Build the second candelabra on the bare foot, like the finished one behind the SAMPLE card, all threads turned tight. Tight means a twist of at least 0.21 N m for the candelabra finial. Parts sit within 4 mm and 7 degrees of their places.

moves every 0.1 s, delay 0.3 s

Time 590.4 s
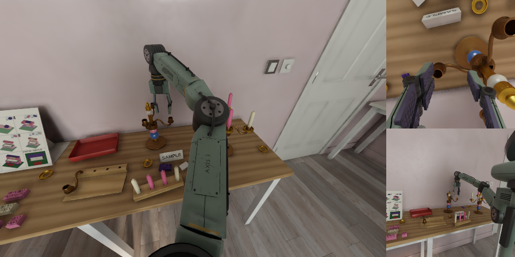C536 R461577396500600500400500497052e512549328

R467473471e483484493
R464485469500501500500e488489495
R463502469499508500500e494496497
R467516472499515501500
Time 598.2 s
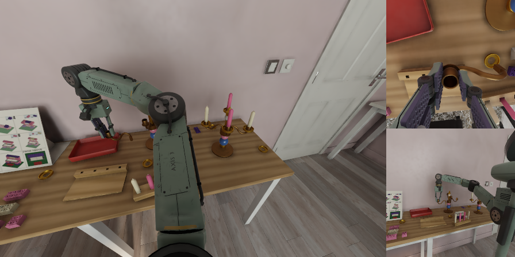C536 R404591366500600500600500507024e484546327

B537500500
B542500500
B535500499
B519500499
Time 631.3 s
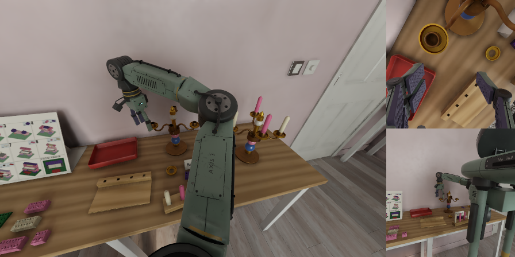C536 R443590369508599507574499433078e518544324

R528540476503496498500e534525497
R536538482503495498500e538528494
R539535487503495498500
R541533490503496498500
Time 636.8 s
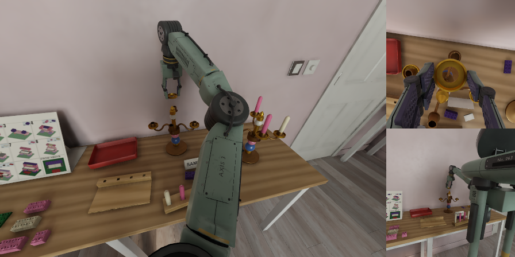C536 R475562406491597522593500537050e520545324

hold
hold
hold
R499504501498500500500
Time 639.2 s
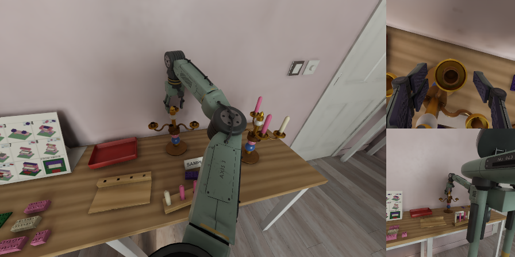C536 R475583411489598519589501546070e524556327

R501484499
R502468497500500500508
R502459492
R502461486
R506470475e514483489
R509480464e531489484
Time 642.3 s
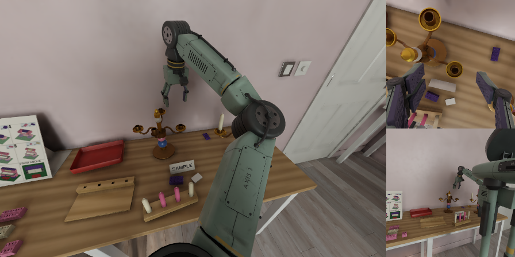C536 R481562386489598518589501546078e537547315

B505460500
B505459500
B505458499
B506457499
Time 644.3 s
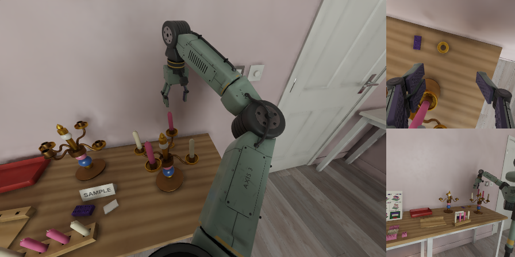C536 R481561386489598519589501546078e537547315

B505468500
B504470499
B503473499
B503475500
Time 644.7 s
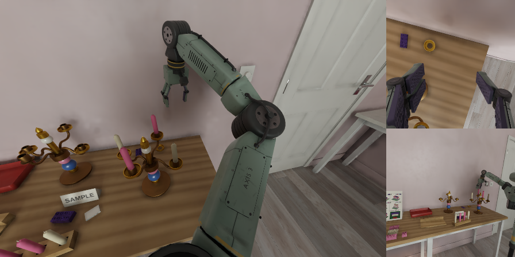C536 R481562386489598518589501546078e539547316

B503478500
B503481500
B502484500
B501487500
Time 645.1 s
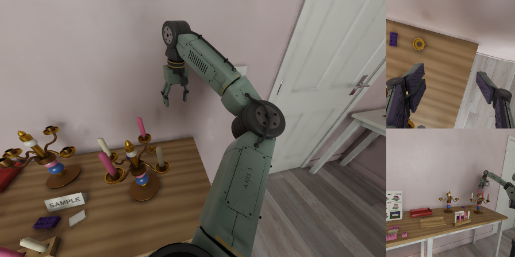C536 R481561386489598518589501546078e538547315

B501490500
B501493500
B501496500
hold
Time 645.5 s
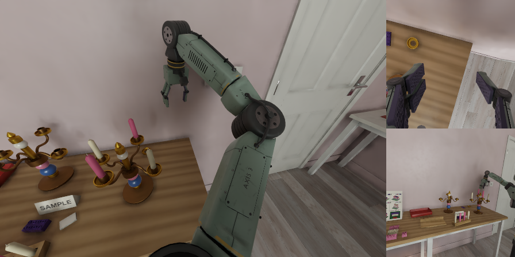C536 R481562386489598518589501546078e538547316

hold
hold
hold
R487517499500494500500
R474535498500488500500
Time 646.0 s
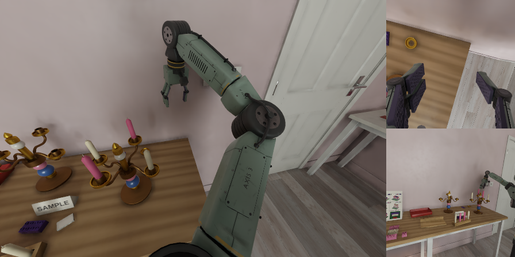C536 R481562386489598518589501546078e539547316

R468544498501486500500e499524511
R469542498501486500500e498521509
R469542496501485500500
R469542497500485501500
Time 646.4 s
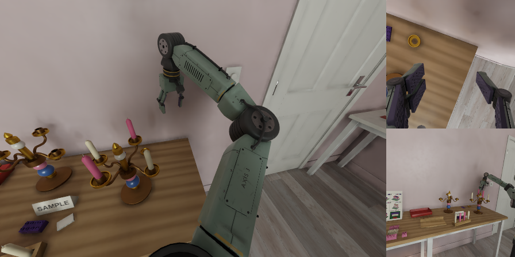C536 R474571386487598517583501556078e539552318

R469542498500486501500
R469542498500486501500e489523511
R469541497501486500500e489520509
R469542497501486500500e488523509
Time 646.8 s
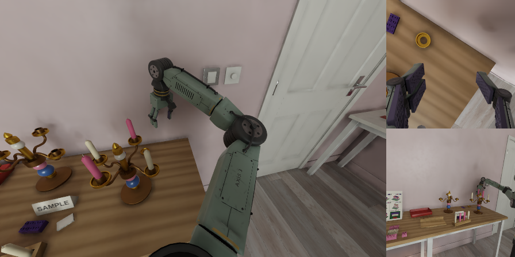C536 R460589385483597515569501572078e537562323

R469542497501485501500e485523510
R469541497500485501500e484524509
R470540497500486501500e483522508
R472538498501488501500e485519506
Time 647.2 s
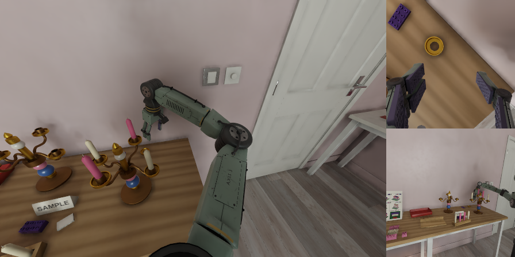C536 R445610383480597511550500587078e530574328

R478530498501490500500
R486519499500493500500
R492510499500496501500
hold
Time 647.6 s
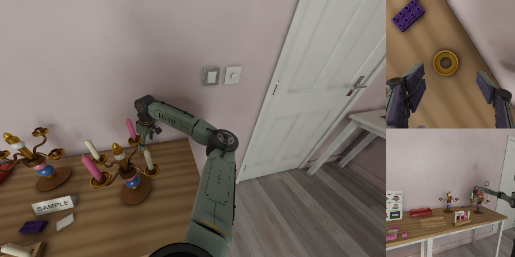C536 R435624382477597508534500594078e525580331

hold
hold
R500511499500500500486
R500521498
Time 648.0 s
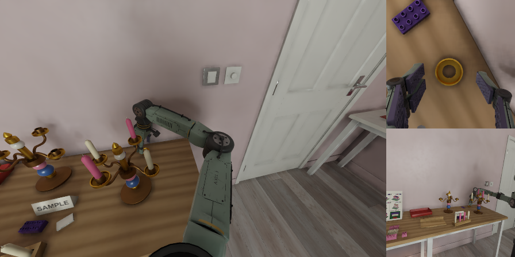C536 R432628382477597507529500596078e522584332

R500521498
R500513500
hold
R500502500
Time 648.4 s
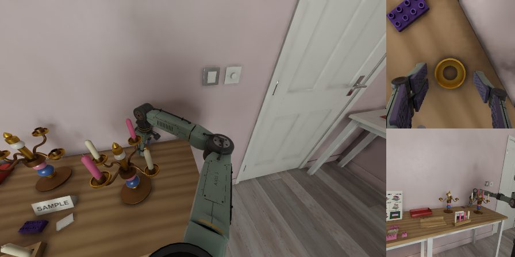C536 R432633382477597507529500596066e522586331

hold
R500500500500500500477
hold
hold
hold
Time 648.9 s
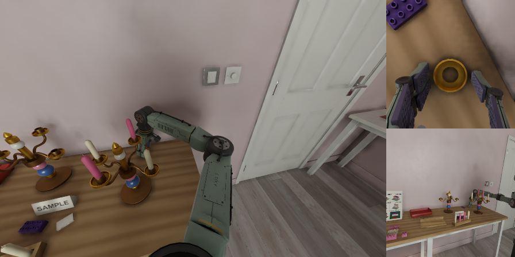C536 R431635382476597507529500596064e523588331

hold
hold
hold
hold
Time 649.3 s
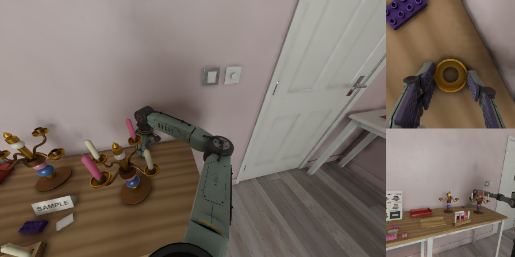C536 R431635382476597507529500596051e523588331

R500487499
R500472499e499483501
R500459498500499500500
R500450497500497499500
R500447496500496499500e493472501
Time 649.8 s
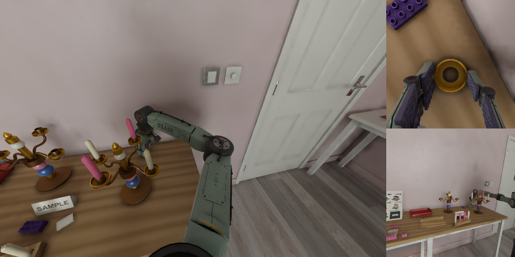C537 R431634381476597507529500596050e523587331

R499445497500495500500e492469500
R499444497500495500500e491470499
R500445496500496500500e491471498
R500445496500496500500e488471498
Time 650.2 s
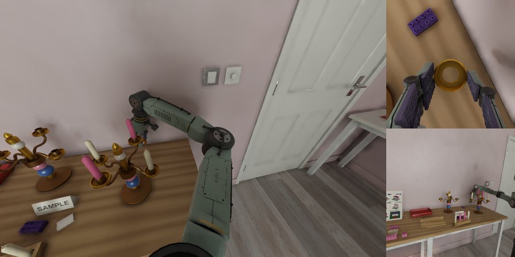C536 R432614380477597506526500597050e521577332

R499445496500495500500e486471497
R499445497500495500500e483470496
R500444497500496500500e482469494
R500445496500496500500e481470493
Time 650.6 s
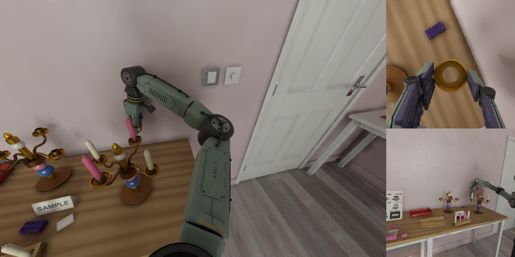C536 R431590379476597505519500598050e517564331

R500446496500495500500e478469492
R499446496500495500500e474468490
R499449497500496500500e473470487
R499459497501497500500
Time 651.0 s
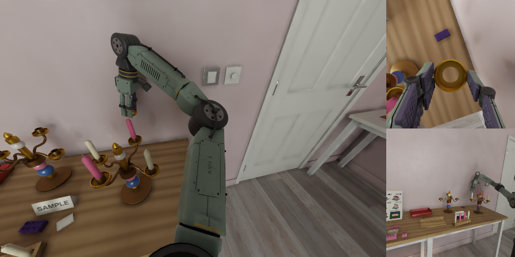C536 R431563377476597503512500599050e507548328

R500472498501498500500
R500487500
R500496500
R500500500
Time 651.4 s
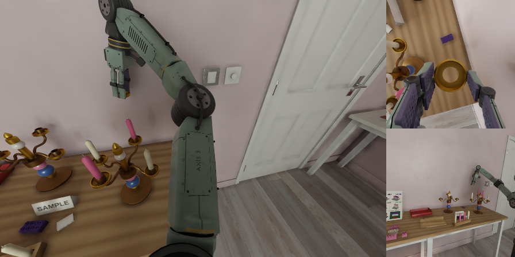C536 R431545376476597501506500600050e498539324

hold
hold
hold
R500500501
hold
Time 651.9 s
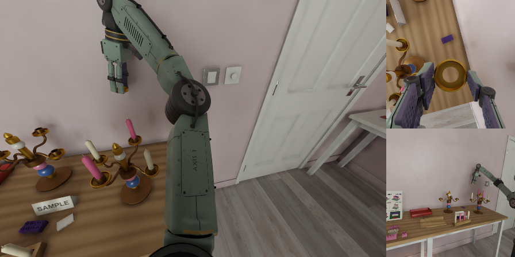C536 R431541376476597501505500600050e496537323

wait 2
B500501500
B499504500
R499500500 B497508500
B495512500
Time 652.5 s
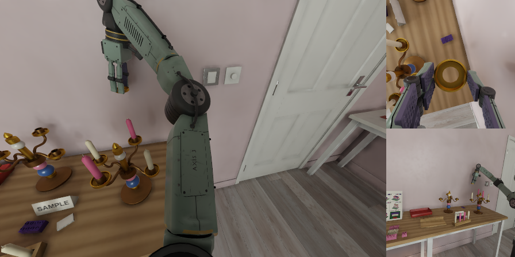C536 R431541376476597501505500600050e496537323

B494517500
R500500500 B493521500
B492524500
B490527499
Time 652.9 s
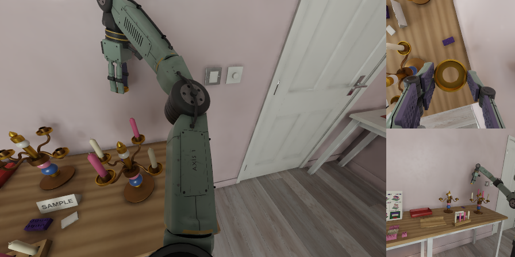C536 R431541376476597501505500600050e496537323

B489531499
B488535500
B487536500
B486539499
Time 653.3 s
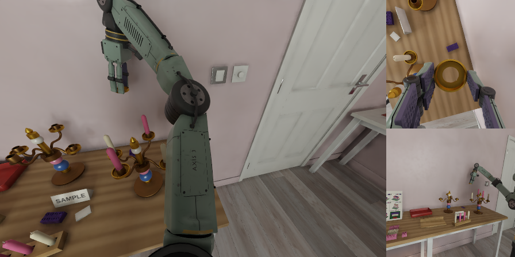C537 R431542376475597501505500600050e497537324

B486541499
B485544500
B484544500
B484545500
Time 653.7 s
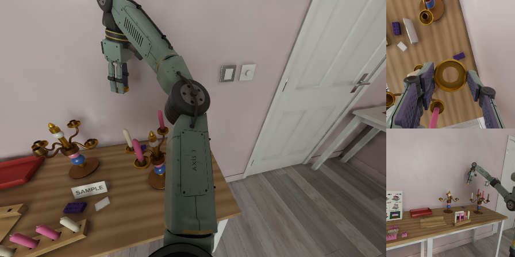C536 R431541376475597502506500600050e495537323

B484545499
B484545499
B485544499
B485543500
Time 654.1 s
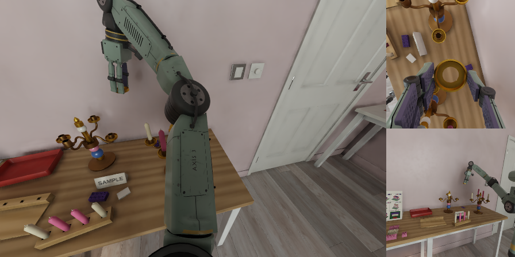C536 R431541376476597502505500600050e498537324

B485542500
B485541500
B487538499
B488535499
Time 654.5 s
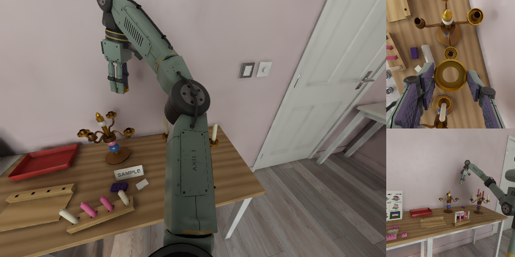C537 R431542376476597501506500600050e495537323

B488534500
B489531500
B490527500
B492523500
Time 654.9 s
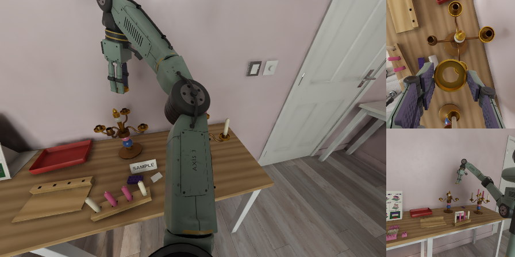C537 R431542376476597501506500600050e497537324

B494519500
B495515500
B496511500
B497507500
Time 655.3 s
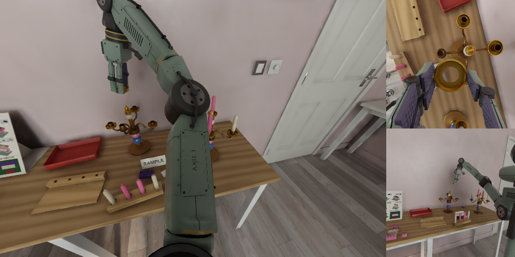C536 R431542376476597502506500600050e497537324

hold
hold
hold
R498520498
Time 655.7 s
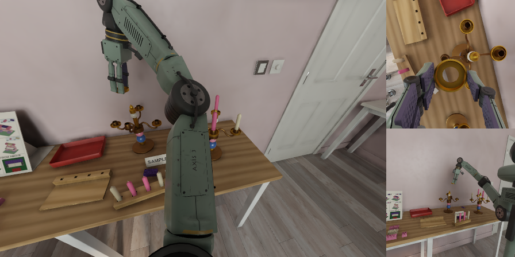C536 R431542376476597502505500600050e496537323

R495539495500499500500
R496549495e528529513
R496548494499499500500
R496545494499498500500
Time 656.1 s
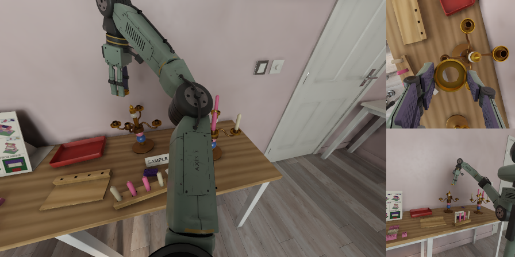C536 R430547375476597502505499600050e498539324

R495542495
R496533496e512518504
R498522497
R499511498
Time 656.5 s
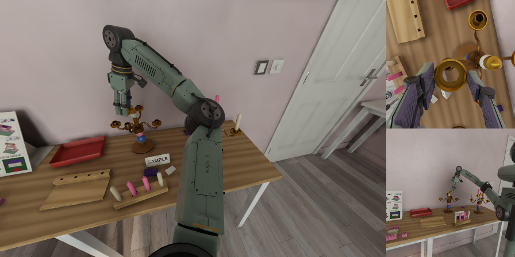C536 R428567373476597501503500600050e508551329

hold
hold
hold
hold
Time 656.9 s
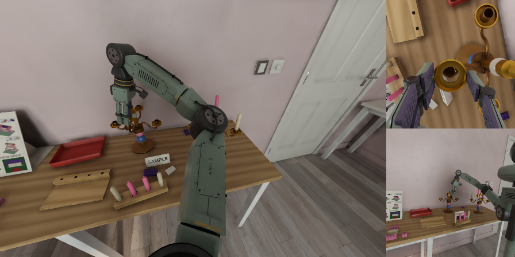C536 R427575372476597501503500600050e511557330

hold
hold
R501499500
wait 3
R498503498502500500500
R496506497
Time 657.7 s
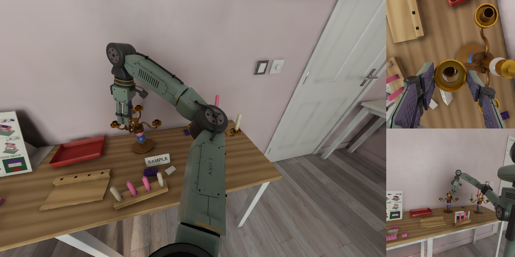C536 R428575372476597501503500600050e511557330

R497509498502500500500
R499510500
R500512501
R500514501
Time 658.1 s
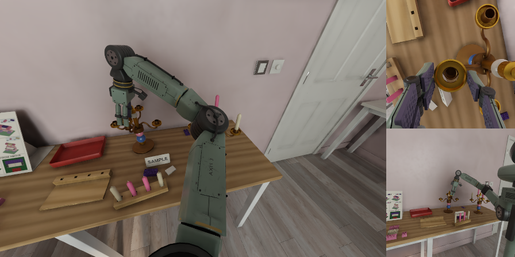C536 R427577371476597502503498600050e512558330

R500512501
R500508501
hold
hold
